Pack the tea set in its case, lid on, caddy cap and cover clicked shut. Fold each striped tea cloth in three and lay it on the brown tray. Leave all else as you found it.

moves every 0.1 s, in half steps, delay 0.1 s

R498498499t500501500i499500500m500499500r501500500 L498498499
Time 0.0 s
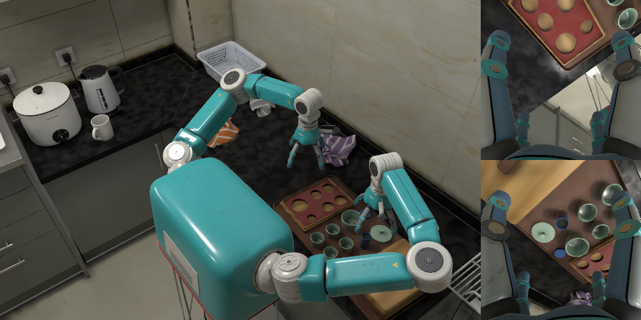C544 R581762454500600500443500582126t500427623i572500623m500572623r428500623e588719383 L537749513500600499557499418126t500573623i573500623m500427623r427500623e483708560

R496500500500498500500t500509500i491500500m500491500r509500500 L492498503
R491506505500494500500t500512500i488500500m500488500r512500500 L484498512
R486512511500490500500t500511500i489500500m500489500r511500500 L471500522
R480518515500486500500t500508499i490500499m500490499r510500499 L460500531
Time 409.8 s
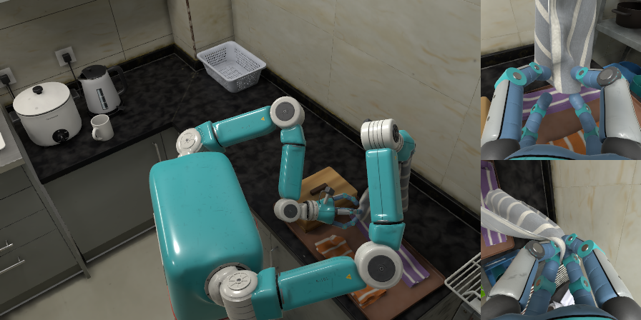C544 R594701459554571545584459463000t500497623i507500625m500508628r496500627e558714384 L567763462597521508521431431035t500524623i524500623m500476623r476500623e520704512

hold
hold
hold
hold
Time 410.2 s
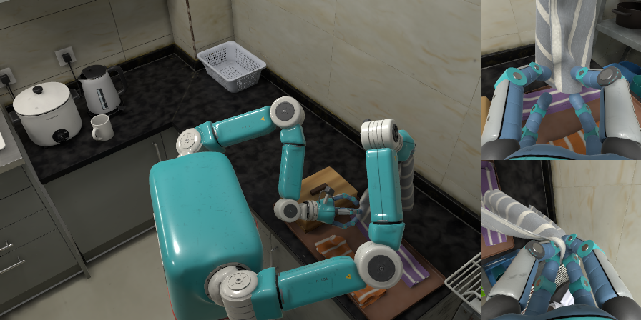C544 R594701459554571545584459463000t500497623i507500625m500508628r496500627e558714384 L567763462597521508521431431035t500524623i524500623m500476623r476500623e520704512

hold
hold
hold
hold
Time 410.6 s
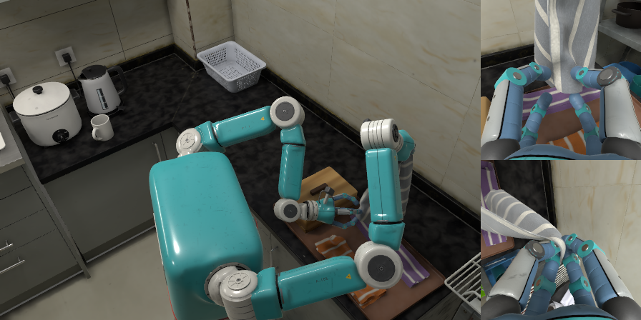C544 R594701459554571545584459463000t500497623i507500625m500508628r496500627e558714385 L567763462597521508521431431035t500524623i524500623m500476623r476500623e520704512

hold
hold
hold
hold
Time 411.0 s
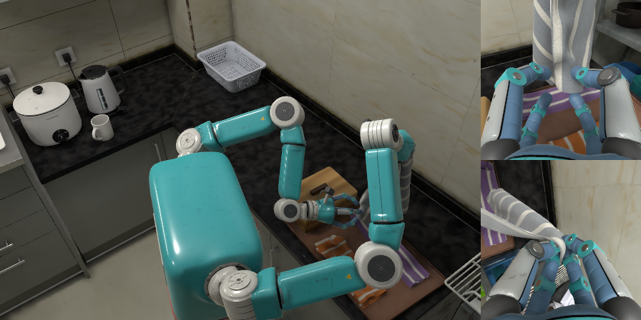C544 R594701459554571545584459463000t500497623i507500625m500508628r496500627e558714384 L567763462597521508521431431035t500524623i524500623m500476623r476500623e520704512

hold
hold
hold
hold
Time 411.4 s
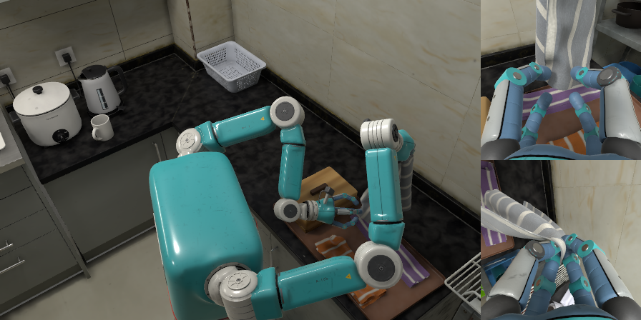C544 R594701459554571545584459463000t500497623i507500625m500508628r496500627e558714385 L567763462597521508521431431035t500524623i524500623m500476623r476500623e520704512

hold
hold
hold
hold
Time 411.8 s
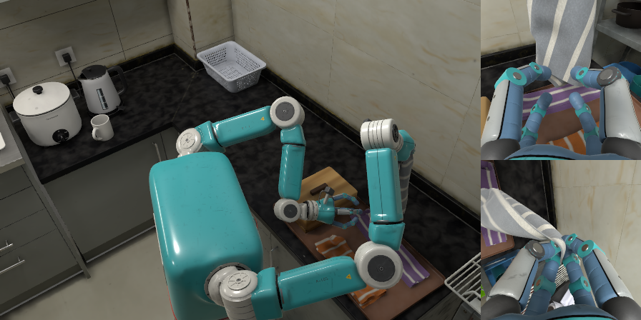C544 R594701459554571545584459463000t500497623i507500625m500508628r496500627e558714384 L567763462597521508521431431035t500524623i524500623m500476623r476500623e520704512

hold
hold
hold
hold
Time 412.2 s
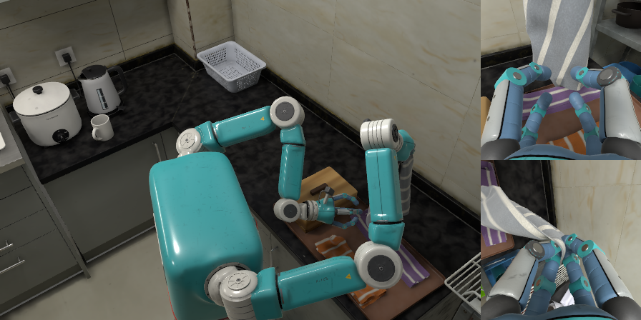C544 R594701459554571545584459463000t500497623i507500625m500508628r496500627e558714385 L567763462597521508521431431035t500524623i524500623m500476623r476500623e520704512

hold
hold
hold
hold
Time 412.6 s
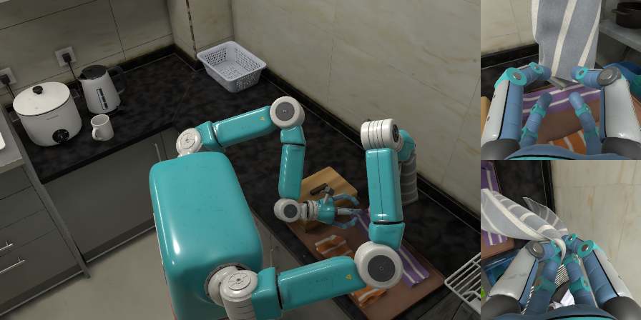C544 R594701459554571545584459463000t500497623i507500625m500508628r495500627e558714384 L567763462597521508521431431035t500524623i524500623m500476623r476500623e520704512

hold
hold
hold
hold
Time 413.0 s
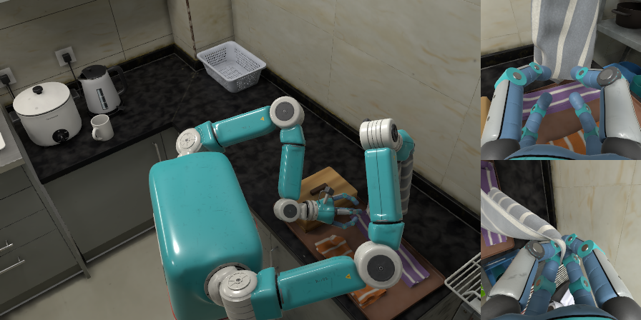C544 R594701459554571545584459463000t500497623i507500625m500508628r495500627e558714385 L567763462597521508521431431035t500524623i524500623m500476623r476500623e520704512

hold
hold
hold
hold
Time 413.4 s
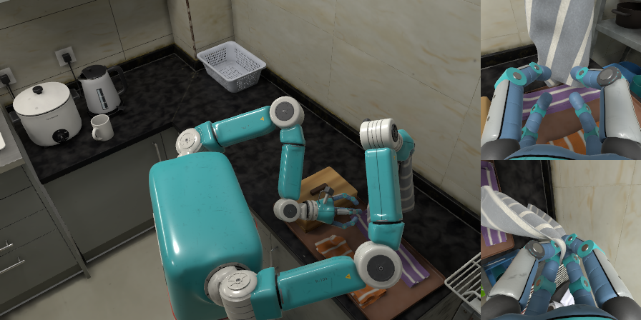C544 R594701459554571545584459463000t500497623i507500625m500508628r495500627e558714384 L567763462597521508521431431035t500524623i524500623m500476623r476500623e520703512

hold
hold
hold
hold
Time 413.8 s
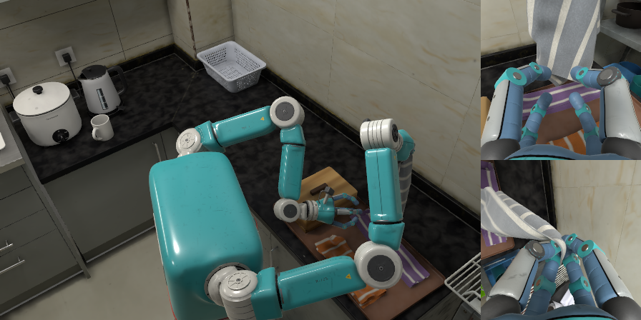C544 R594701459554571545584459463000t500497623i507500625m500508628r495500627e558714385 L567763462597521508521431431035t500524623i524500623m500476623r476500623e520703512

hold
hold
hold
hold
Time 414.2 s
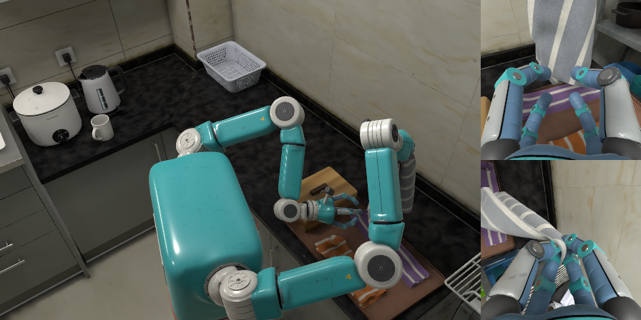C544 R594701459554571545584459463000t500497623i507500625m500508628r495500627e558714385 L567763462597521508521431431035t500524623i524500623m500476623r476500623e520704512

hold
hold
hold
hold
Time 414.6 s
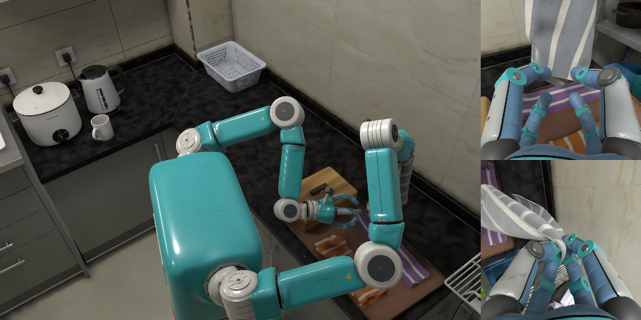C544 R594701459554571545584459463000t500497623i507500625m500508628r495500627e558714384 L567763462597521508521431431035t500524623i524500623m500476623r476500623e520703512

hold
hold
hold
hold
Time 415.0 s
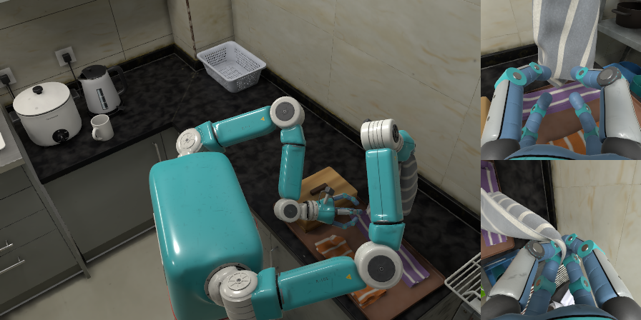C544 R594701459554571545584459463000t500497623i507500625m500508628r495500627e558714384 L567763462597521508521431431035t500524623i524500623m500476623r476500623e520704512

hold
hold
hold
hold
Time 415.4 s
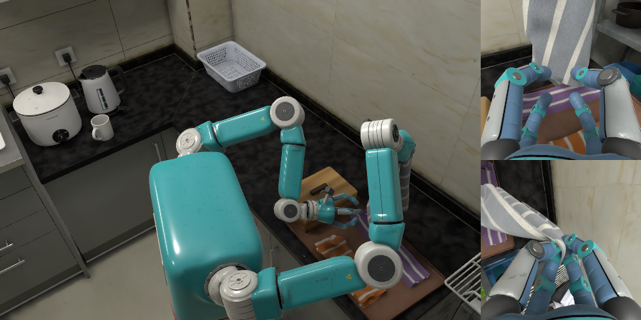C544 R594701459554571545584459463000t500497623i507500625m500508628r496500627e558714384 L567763462597521508521431431035t500524623i524500623m500476623r476500623e520704512

hold
hold
hold
hold
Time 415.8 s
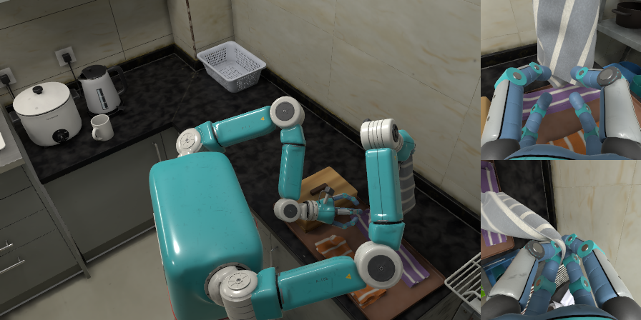C544 R594701459554571545584459463000t500497623i507500625m500508628r496500627e558714385 L567763462597521508521431431035t500524623i524500623m500476623r476500623e520704512

hold
hold
hold
hold
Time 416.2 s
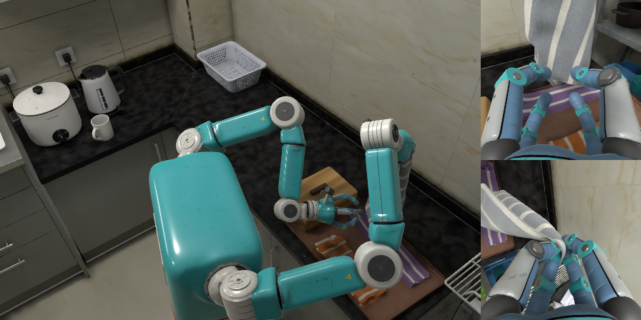C544 R594701459554571545584459463000t500497623i507500625m500508628r496500627e558714385 L567763462597521508521431431035t500524623i524500623m500476623r476500623e520704512

hold
hold
hold
hold
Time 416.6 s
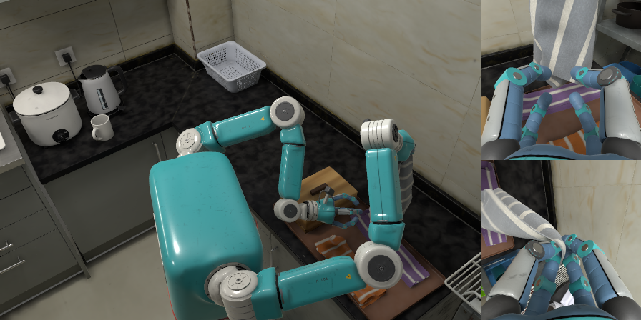C544 R594701459554571545584459463000t500497623i507500625m500508628r496500627e558714385 L567763462597521508521431431035t500524623i524500623m500476623r476500623e520704512

hold
hold
hold
hold
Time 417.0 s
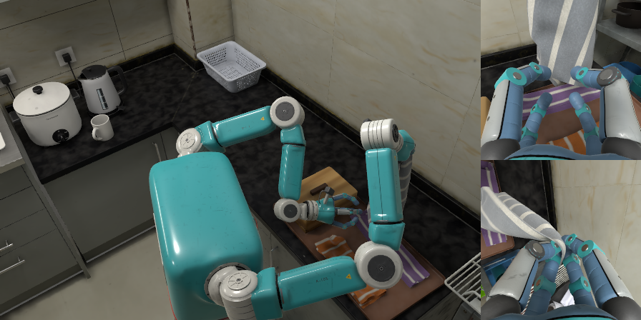C544 R594701459554571545584459463000t500497623i507500625m500508628r496500627e558714384 L567763462597521508521431431035t500524623i524500623m500476623r476500623e520704512

hold
hold
hold
hold
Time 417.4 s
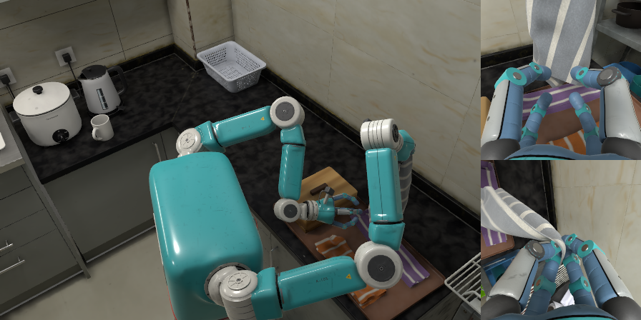C544 R594701459554571545584459463000t500497623i507500625m500508628r496500627e558714384 L567763462597521508521431431035t500524623i524500623m500476623r476500623e520704512

hold
hold
hold
hold
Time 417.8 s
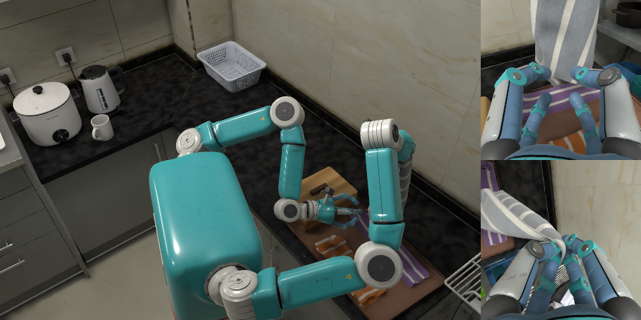C544 R594701459554571545584459463000t500497623i507500625m500508628r496500627e558714384 L567763462597521508521431431035t500524623i524500623m500476623r476500623e520704512

hold
hold
hold
hold
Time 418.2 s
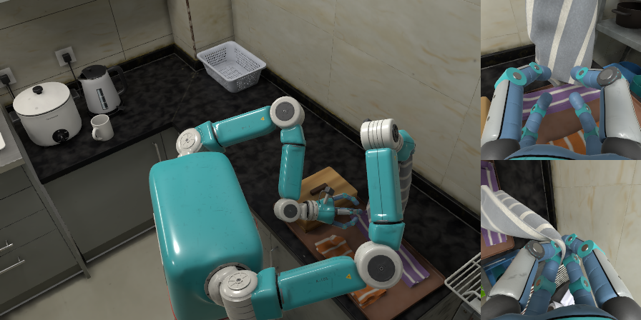C544 R594701459554571545584459463000t500497623i507500625m500508628r496500627e558714384 L567763462597521508521431431035t500524623i524500623m500476623r476500623e520704512

hold
hold
hold
hold
L497496501500502500500t500498499i497500499m500503499r502500499
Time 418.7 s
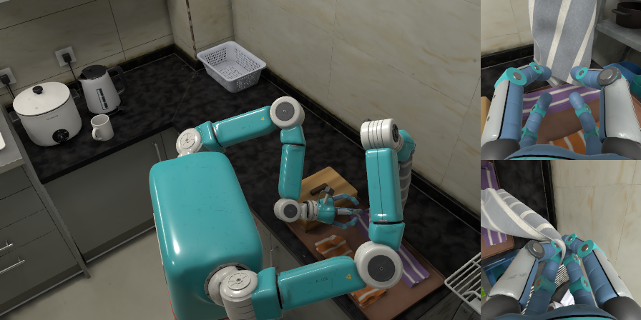C544 R594701459554571545584459463000t500497623i507500625m500508628r496500627e558714384 L567763462597521508521431431035t500524623i524500623m500476623r476500623e520704512

R498496499500498500500 L496494500499504502500t500492497i490500496m500510496r510500496
R498496499500494500500 L495494502501506503500t500496499i496500499m500505499r504500499
R498496499500492500500 L497492503500508504500t500492497i489500496m500511496r511500496
R498498499500492500500 L497490503499510506500t500503502i504500502m500496502r496500502
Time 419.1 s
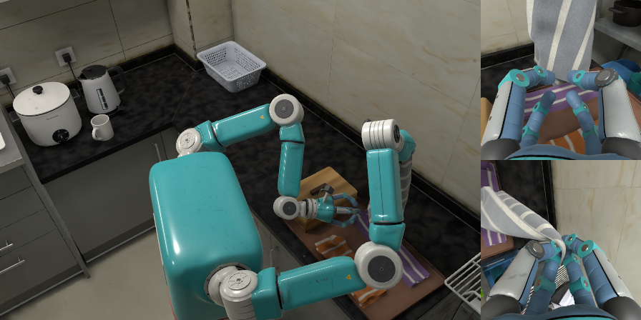C544 R594701459553571547585459466000t500497623i507500625m500508628r496500627e558714384 L567763462597523504519431430023t500519622i518500621m500482621r482500621e520702513

R498496499500490500500 L496490505501512507500
R499496497500488500500 L493490506503516508500t500505502
R499496497501486498500 L492486508502518510500m500497501
R498498499501484498500 L494484508500518511500
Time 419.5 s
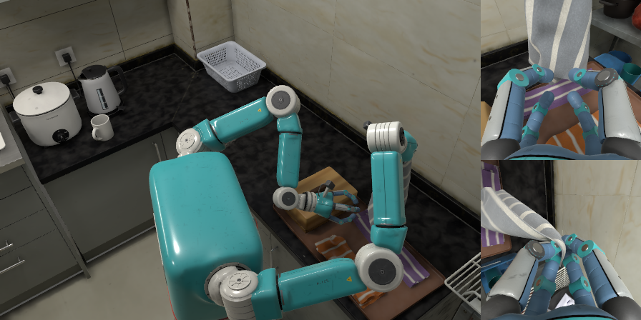C544 R594701459549571551587460472000t500497623i507500625m500508628r496500627e558715383 L566761463596528495516433428029t500521623i521500623m500479623r479500623e518699520

R498498499500484500500 L494484508501520512500
R499496497500482500500 L492484508501522512500e474472545
R499496497500482500500 L492484508501522512500e471472546
R499496497500482500500 L492484508501522512500e471476546
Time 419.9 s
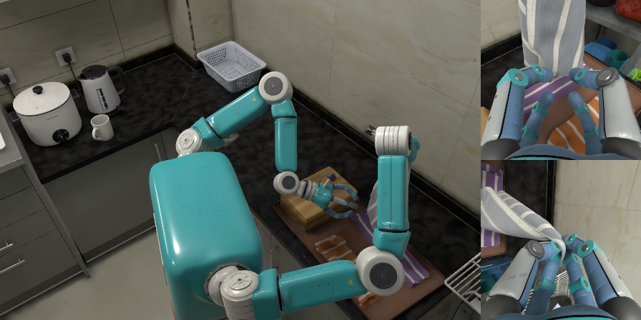C544 R594701459542571557590459484000t500497623i507500625m500508628r496500627e559717382 L565758465591537480510435425030t500522623i521500623m500479623r478500623e513693530

R500496500500482500500 L494486508501522512500t500499500i499500500m500501500
R500498500500482500500 L496484509502524510500t500496498i494500498m500506498r506500498
R498500499500482500500 L498484510503524508500t500499500i499500500m500501500r500500501e472496549
R498496499500480500500 L500484509503524508500r500500501e475506552
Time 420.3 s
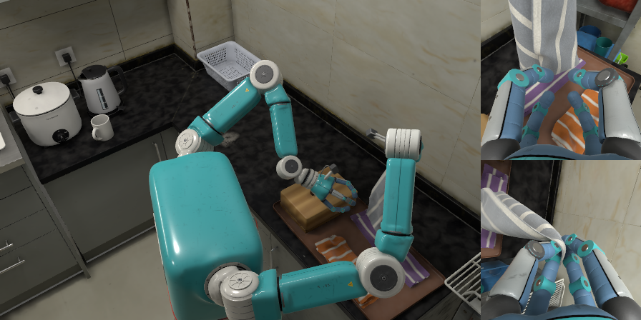C544 R594701459534571562591459496000t500497623i507500625m500508628r496500627e559718382 L564756466583544466502437423025t500520622i519500622m500481622r480500622e507688540

R501496498500480500500 L500484509504524506500e476512550
R500496500500480500500 L500484509503524503500e476510544
R498496499500480500500 L501484507502524505500e479508537
R498496499500480500500 L503484508504524506500e481504529
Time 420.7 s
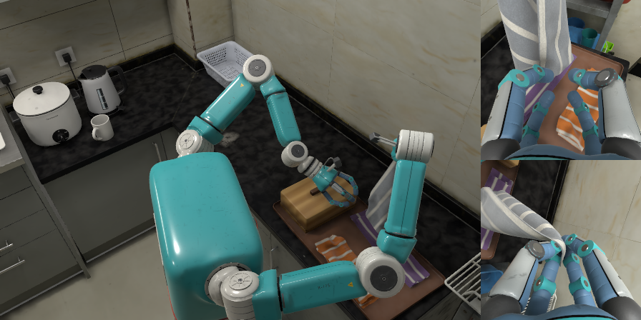C544 R594701459524571566591460510000t500497623i507500625m500508628r496500627e559718382 L564753468573549452490438422027t500521623i520500623m500480623r479500624e501690550

R499498497500482500500 L502484510504524506500e480496520
R501498498500482500500 L503486508503524503500e482490512
R498496499500480500500 L503484508503522503500e485486504
R498498499500480500500 L504488506501522503500
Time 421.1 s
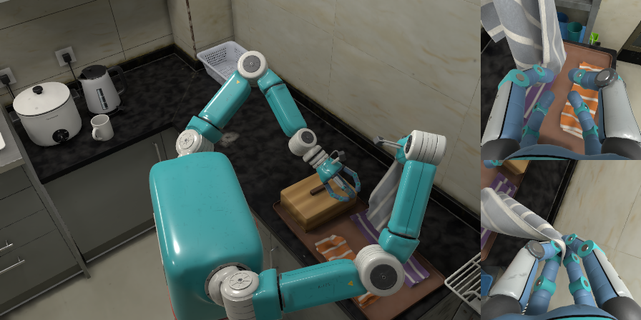C544 R594701459514571569589460523000t500497623i507500625m500508628r495500627e559718383 L565750470562552441478440423027t500521623i520500623m500480623r479500624e497689555

R500496500501482498500 L508488506500520500500
R500496500501482498500 L508492506502518501500
R498496499500482500500 L509490504502518501500
R498498499500484500500 L507490503500518500500
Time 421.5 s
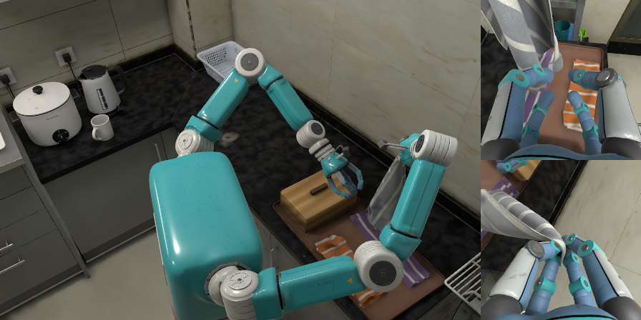C544 R594701459504570571584459535000t500497623i507500625m500508628r495500627e559717385 L567748471552553433468440427027t500521623i520500623m500480623r479500624e495685553

R498498499500484500500 L508490506500516500500e503484479
R500498500500486500500 L508492506500514500500e503486479
R499496497500488500500 L505492502500512500500
R498496499498488499500 L505492502500510500500
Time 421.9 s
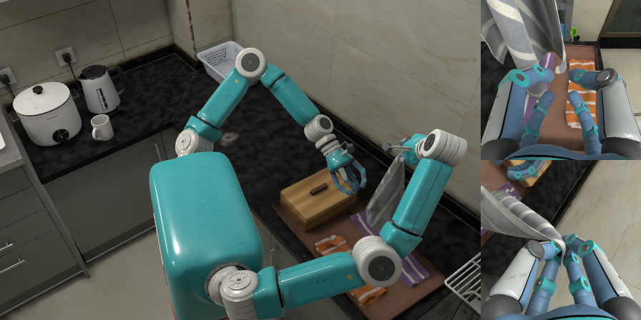C544 R594701459496570571580460545000t500497623i507500625m500508628r495500627e558715387 L569747472544553427459440431027t500521623i520500623m500480623r479500624e495681549

R497496501498490499500 L505492502500510500500
R498498499500492500500 L504494502500510500500
R498498499500492500500 L502494501500508500500
R498496499501492498500 L501496503500506500500
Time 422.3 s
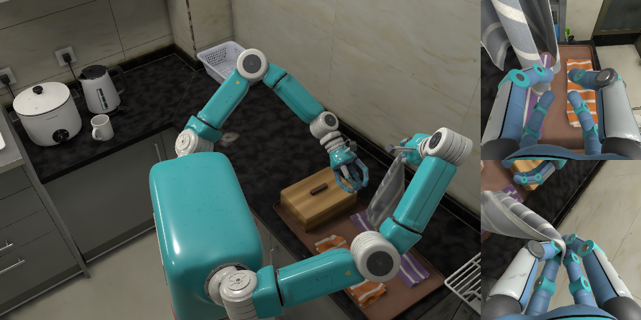C544 R594701458491571570576460551000t500497623i507500625m500508628r495500627e557713389 L570746472538553424454440435027t500521623i520500623m500480623r479500624e496681546

L501496503500504500500
R500498500500496500500 L500496500500504500500
L501494498
R498496499
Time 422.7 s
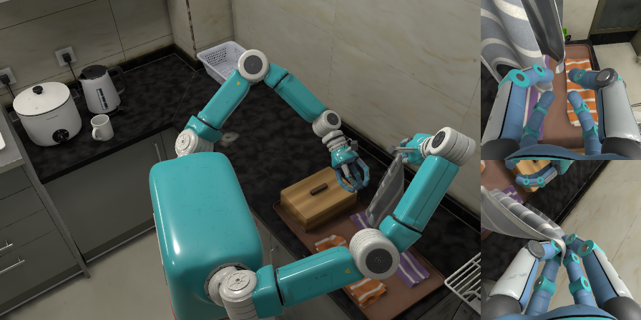C544 R594701459488571570574459554000t500497623i507500625m500508628r495500627e557712390 L570746472535553423452440436027t500521623i520500623m500480623r479500624e497681545

hold
hold
hold
hold
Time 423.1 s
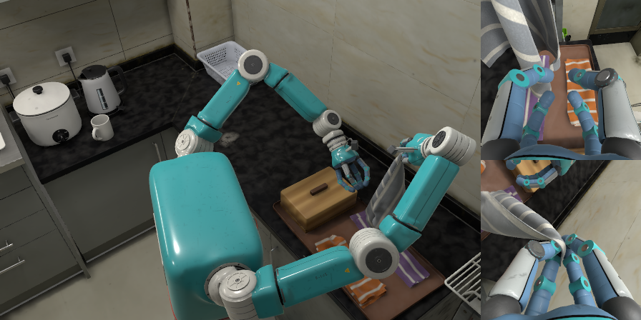C544 R594701459488571570574459554000t500497623i507500625m500508628r495500627e557712390 L570746473535553423452440436027t500521623i520500623m500480623r479500624e497681545

hold
hold
hold
hold
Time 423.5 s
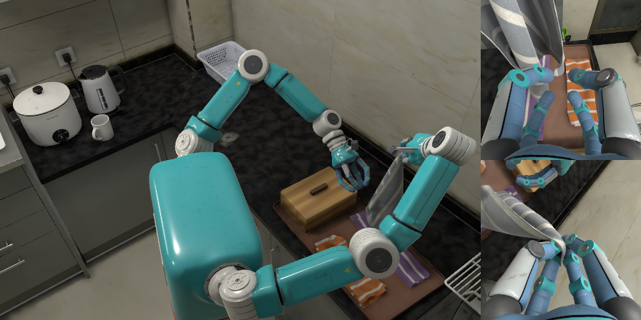C544 R594701459488571570574459554000t500497623i507500625m500508628r495500627e557712390 L570746473535553423452440436027t500521623i520500623m500480623r479500624e497681545

hold
hold
hold
hold
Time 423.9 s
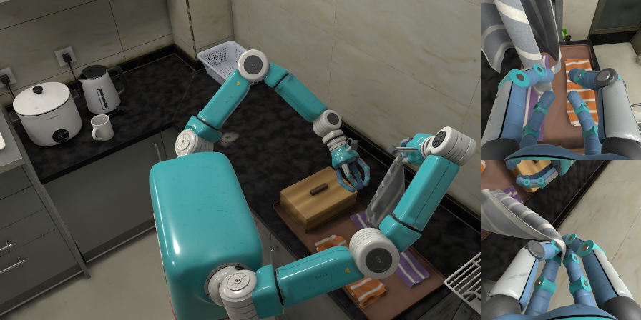C544 R594701459488571570574459554000t500497623i507500625m500508628r495500627e557712390 L570746473535553423452440436027t500521623i520500623m500480623r479500624e497681545

hold
hold
hold
hold
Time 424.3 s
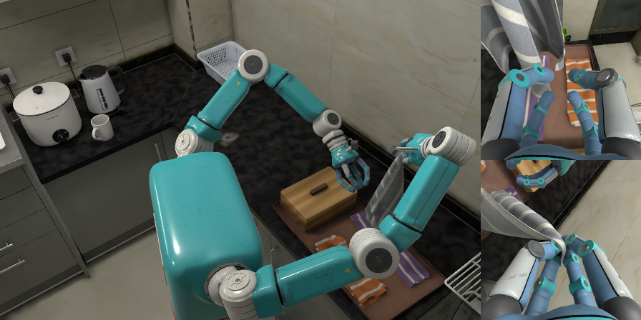C544 R594701459488571570574459554000t500497623i507500625m500508628r495500627e557712390 L570746473535553423452440436027t500521623i520500623m500480623r479500624e497681545

hold
hold
hold
hold
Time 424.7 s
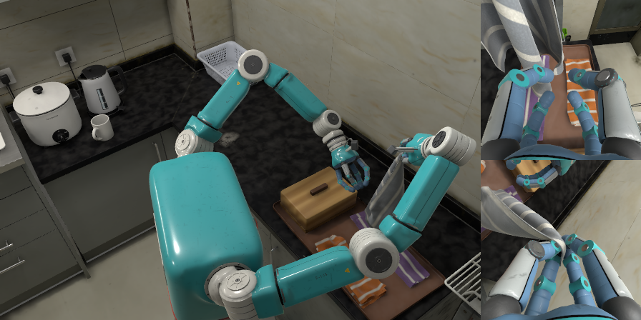C544 R594701459488571570574459554000t500497623i507500625m500508628r495500627e557712390 L570746473535553423452440436027t500521623i520500623m500480623r479500624e497681545

hold
hold
hold
hold
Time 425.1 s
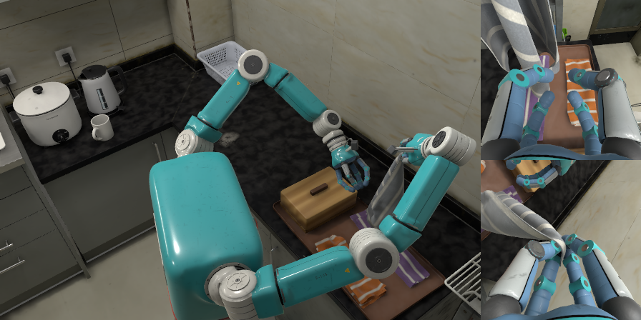C544 R594701459488571570574459554000t500497623i507500625m500508628r495500627e557712390 L570746473535553423452440436027t500521623i520500623m500480623r479500624e497681545

hold
hold
hold
hold
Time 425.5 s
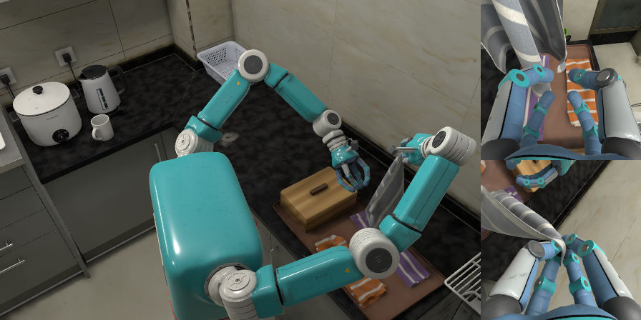C544 R594701459488571570574459554000t500497623i507500625m500508628r495500627e557712390 L570746473535553423452440436027t500521623i520500623m500480623r479500624e497681545

hold
hold
hold
hold
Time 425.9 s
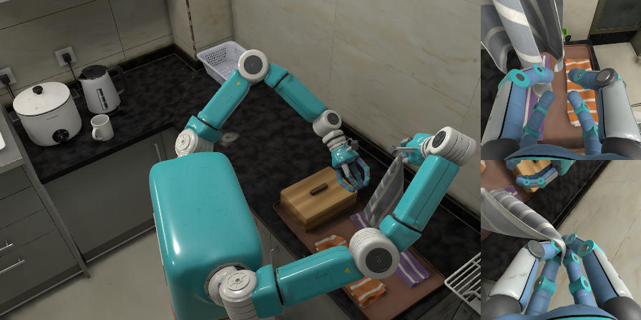C544 R594701459488571570574459554000t500497623i507500625m500508628r495500627e557712390 L570746473535553423452440436027t500521623i520500623m500480623r479500624e497681545

hold
hold
hold
hold
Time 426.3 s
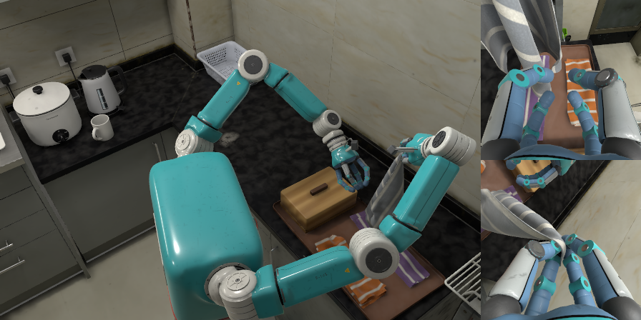C544 R594701459488571570574459554000t500497623i507500625m500508628r495500627e557712390 L570746473535553423452440436027t500521623i520500623m500480623r479500624e497681545

hold
hold
hold
L501498494
L505500489
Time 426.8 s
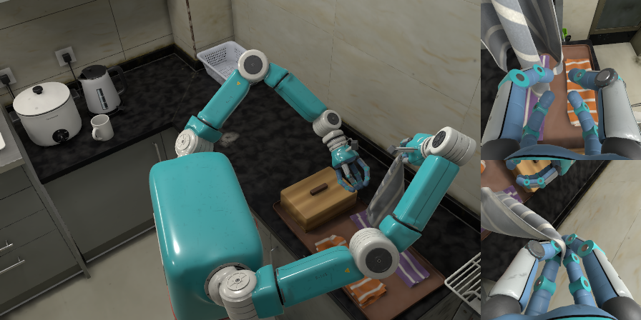C544 R594701459488571570574459554000t500497623i507500625m500508628r495500627e557712390 L571746472535553423452440436027t500521623i520500623m500480623r479500624e497681545

L508502482
L509504475
L509504474
L511502474
